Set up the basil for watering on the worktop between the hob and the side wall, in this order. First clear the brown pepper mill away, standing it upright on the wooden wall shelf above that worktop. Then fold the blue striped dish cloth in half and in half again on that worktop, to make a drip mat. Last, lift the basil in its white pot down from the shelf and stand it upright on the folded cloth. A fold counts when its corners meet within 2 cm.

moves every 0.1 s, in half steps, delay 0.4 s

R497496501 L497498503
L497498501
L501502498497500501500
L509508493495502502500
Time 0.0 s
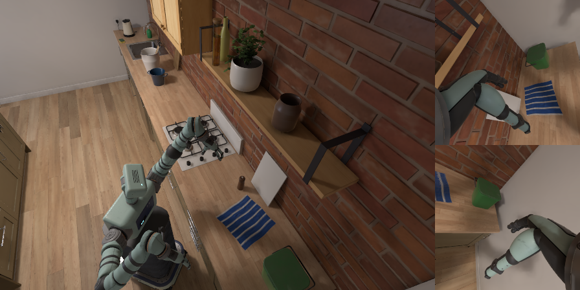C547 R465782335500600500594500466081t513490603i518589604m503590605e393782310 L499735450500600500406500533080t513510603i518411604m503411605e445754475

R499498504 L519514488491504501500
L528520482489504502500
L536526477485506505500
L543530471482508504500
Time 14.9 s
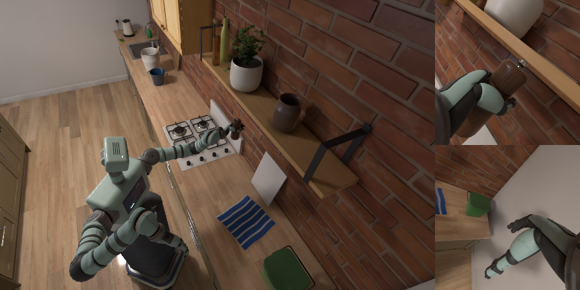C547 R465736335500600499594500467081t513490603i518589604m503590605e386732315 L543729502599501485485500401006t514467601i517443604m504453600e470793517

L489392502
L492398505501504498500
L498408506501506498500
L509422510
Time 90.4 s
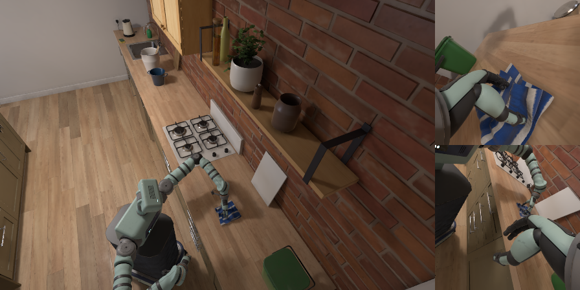C547 R465861354499600500534500594040t512513604i518566605m503566606e398831296 L523893455500600499475501597068t513499605i518420606m503417605e471837531

hold
hold
L497476501
L496456501498500499500
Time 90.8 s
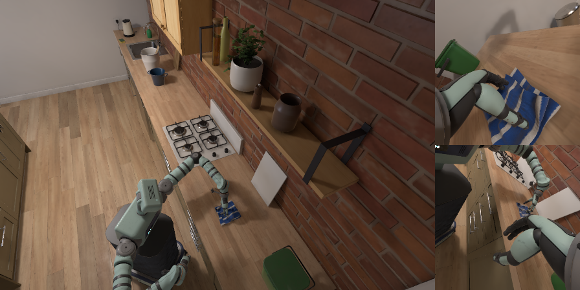C547 R465861354499600500534500594040t512513604i518566605m503566606e398831296 L523887455500600499475501597078t513506605i518415606m503416605e470835531

L496458501
L497468501
L500482500
hold
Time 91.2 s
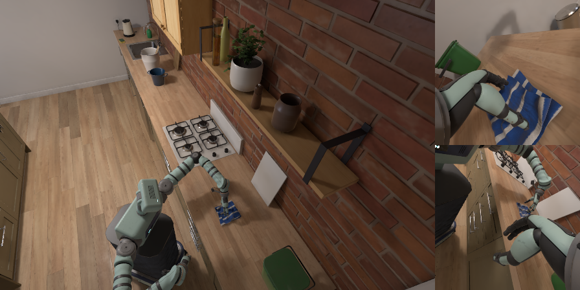C547 R465861354499600500533500594040t512513604i518566605m503566606e398831296 L523883455500600499475502597078t513506605i518415606m503416605e470835532

hold
hold
L496498499500494500500
L498498495500488500500t500497501m500501500
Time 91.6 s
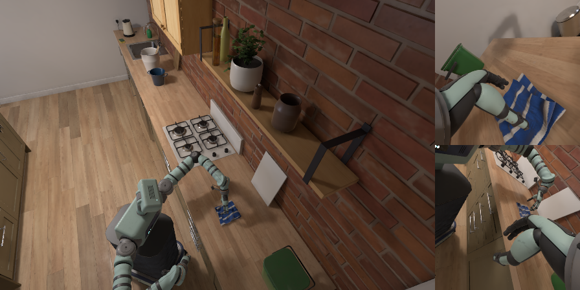C547 R465861354499600500534500594040t512513604i518566605m503566606e398831296 L523878455501600498475502597078t513506605i518415606m503416605e469833532

L499500491500482500500t500491502i500504501m500503500
L500502487500476500500t500497500i500502500
L501502485500470500500m500502500
L501502485500466500500t500501499i500501499m500502500
L502502484501464498500t500502500i500499500m500501500
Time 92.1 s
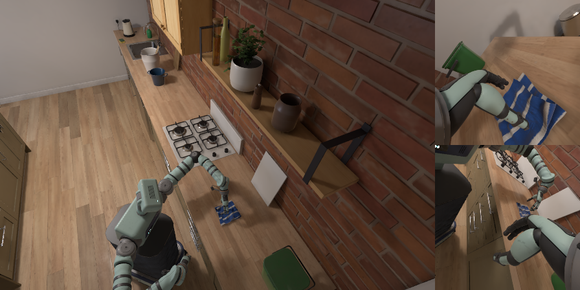C547 R465861354499600500534500594040t512513604i518566605m503566606e398831296 L523878454501600498469502595077t513505605i518415606m503416605e469833532

L500502483501464498500t500495501i500503501m500504500
L500502483500464500500t500498500i500503500m500502500
L502502484499464502500i500502500m500501500
L502502484500464500500t500504499i500498499m500502500
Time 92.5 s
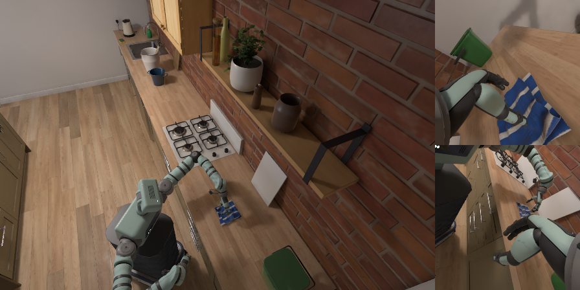C547 R465861354499600500534500594040t512513604i518566605m503566606e398831296 L524880451501600498448502585070t513502605i518418606m503419605e469832531

L500502481500464500500t500500499i500501499m500503500
L502502482500464500500t500499499
L502502484500464500500i500504500m500503500e523494472
L502502484500462500500t500496500i500504500e524492468
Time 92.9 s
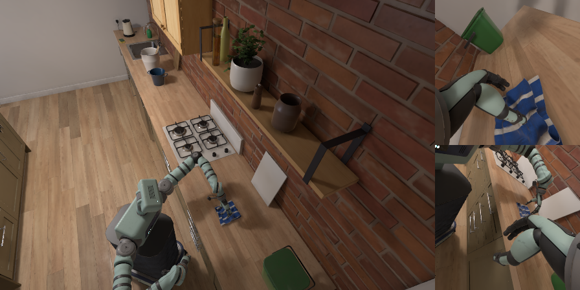C547 R465861354499600500534500594040t512513604i518566605m503566606e398831296 L525881448501600499429501570065t513499606i518421606m503421605e471832529

L500502483500462500500e525492466
L502502484501464498500t500490500i500507500m500504499
L502502484501464498500t500496500i500503500m500503500
L502504484500464500500t500497500i500503500m500502500
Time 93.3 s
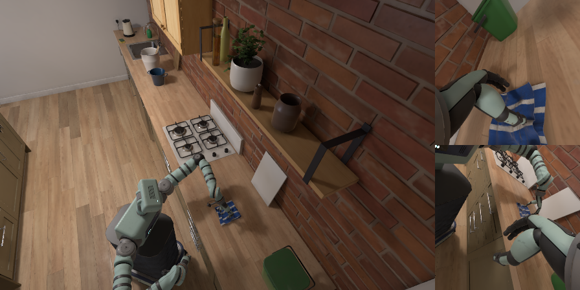C547 R465861354499600500534500594040t512513604i518566605m503566606e398831296 L525882444501600499412501548063t513499605i518422605m503424605e475831524

L502502484500464500500t500492500i500506500m500504500
L500502483500464500500t500499500i500501500m500501500
L500502483500464500500t500493500i500504500m500503500
L502502484500464500500t500501500i500500499
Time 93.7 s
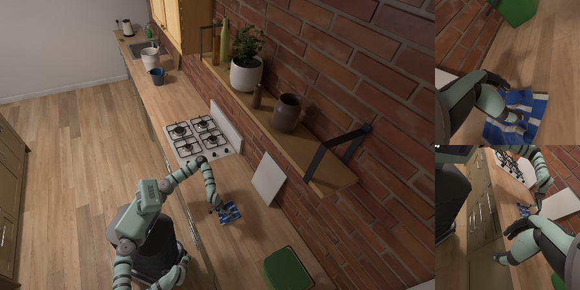C547 R465861354499600500534500594040t512513604i518566605m503566606e398830296 L526883440501600500402501522052t513492605i518428605m504427605e480829517

L502502484500464500500t499500500i500502500m500503500
L502502484500464500500t500498500i500502500m500501500
L502502484500464500500t500499499m500502500
L501502485501468498500t500497500i500502500m500501500
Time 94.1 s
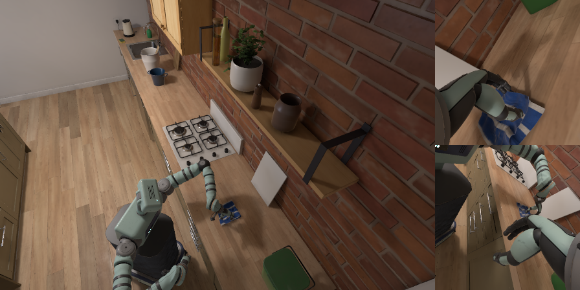C547 R465861354499600500534500594040t512513604i518566605m503566606e398830296 L527884436501600500400501494046t513489605i518431605m504430605e485828507

L500500489501474498500t500493499i500505500m500503500
L498500493500480500500t500499500i500501500m500501500
L499500496498486499500t500502500m500501500
L501498498i500498500
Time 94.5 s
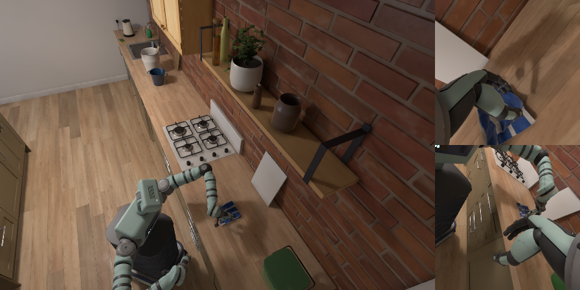C547 R465861354499600500534500594040t512513604i518566605m503566606e398830296 L528885432500600500406501467042t513487605i518433605m504432605e489825496

L498498499500498500500
hold
hold
L504498514
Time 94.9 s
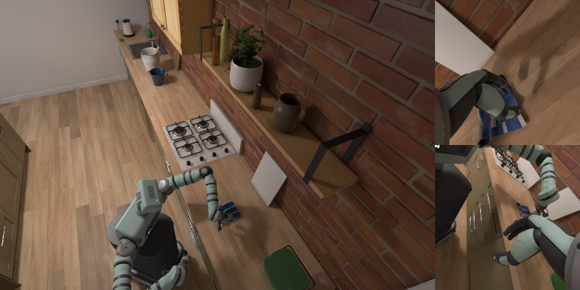C547 R465861354499600500534500594040t512513604i518566605m503566606e398830296 L528886430501600500412501452037t513484604i518436605m504434605e490824490

L510498527
L513500536
L514502543
L515504541
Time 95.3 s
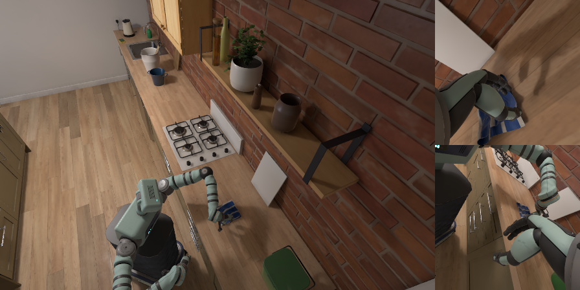C547 R465861354499600500534500594040t512513604i518566605m503566606e398830296 L528886430501600501413501451040t513487604i518435605m504434605e490824490

L514508537
L508516524
L502520511500500500500
L495520502
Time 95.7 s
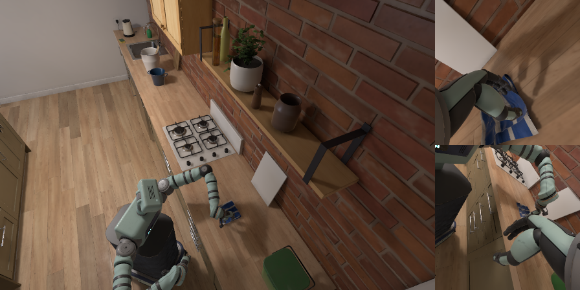C547 R465861354499600500534500594040t512513604i518566605m503566606e398830296 L532887438501600500413501451040t513487604i518435605m504434605e488825497

L490514499
L484508497
L480500495
L479496495
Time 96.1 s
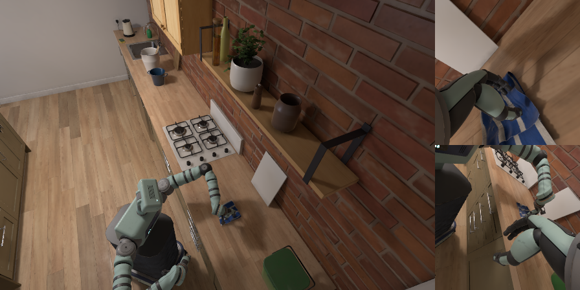C547 R465861354499600500534500594040t512513604i518566605m503566606e398830296 L534891442501600500413501451040t513487604i518435605m504434605e488827500

L479496495
L479498495
L480498495
L488496498
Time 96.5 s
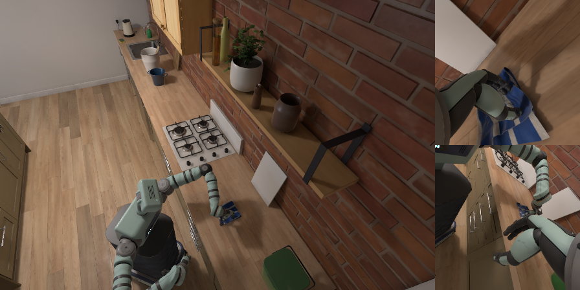C547 R465861354499600500533500594040t512513604i518566605m503566606e398830296 L531893442501600500413501451040t513487604i518435605m504434605e489828499

hold
hold
hold
L497484501
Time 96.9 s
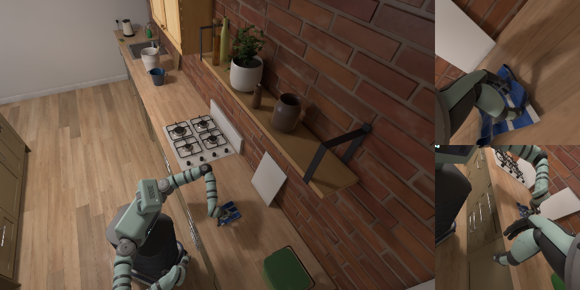C547 R465861354499600500534500594040t512513604i518566605m503566606e398830296 L527893440501600500413501451040t513487604i518435605m504434605e489827498

L497468501500502500500m500501500
L497464501500508500500
L496468501500514500500t500499500m499500500
L494480500500524500500m500501500
L494492500500530500500m500500501
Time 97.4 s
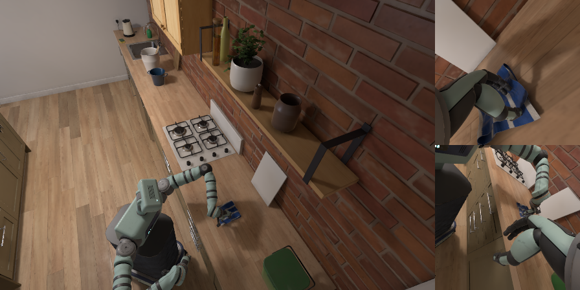C547 R465861354499600500534500594040t512513604i518566605m503566606e398830296 L526891440501600500413501452040t513487604i518435605m504434605e488825499

L492498497500534500500i500501500m500501500
L492498497500536500500i500501500
L492498499500536500500
L492496499498536499500
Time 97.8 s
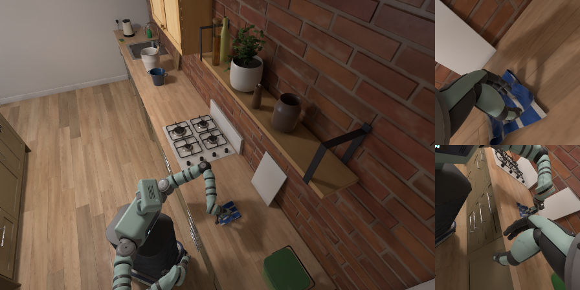C547 R465861354499600500534500594040t512513604i518566605m503566606e398830296 L526886440501600501408501462039t513487604i518435605m503435605e486824502

L492496497498534499500t500495500i500503500m500502500
L492498499500534500500t500498500i500501500m500501500
L492498497500536500500t500495500i500503500m500502500
L492498497500536500500t499500500i500501500m501500500
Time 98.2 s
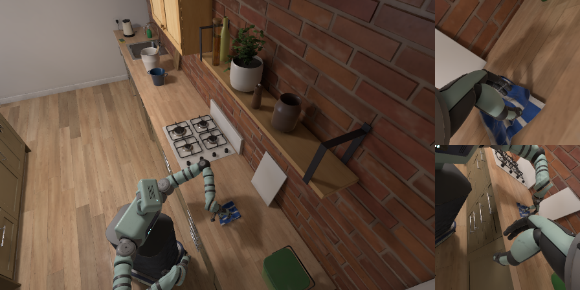C547 R465861354499600500534500594040t512513604i518566605m503566606e398830296 L524886439501600501401501488038t513486604i518435605m503435605e485827508

L492496499500536500500t500501500m500501500
L492496499499536502500t500501500
L492498497499534502500
L492498497498534499500
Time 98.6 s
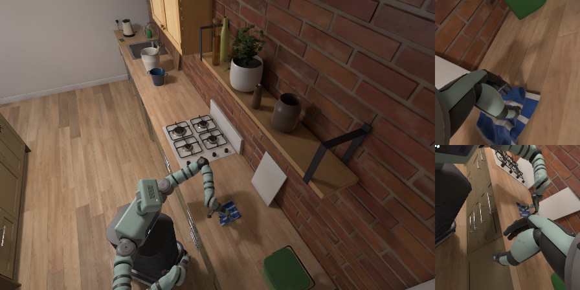C547 R465861354499600500534500594040t512513604i518566605m503566606e398830296 L523886438501600500401501515034t513483604i518437605m503437605e482830514

L492496497498536499500
L492496497500536500500t500499500
L492498499500536500500m500501500
L492498499500536500500m501500500
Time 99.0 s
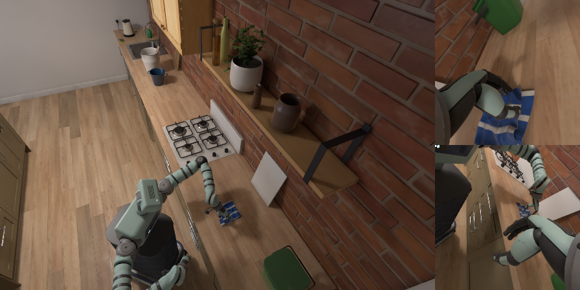C547 R465861354499600500534500594040t512513604i518566605m503566606e398830296 L522886438501600500409501541033t513484604i518438605m503438605e480831519

L492498497500536500500t500496500i500503500m500501500
L492496497500536500500t500499500i500501500m500501500
L492496497500536500500t500496500i500503500
L492498497500536500500t500501500i500501500m500501500
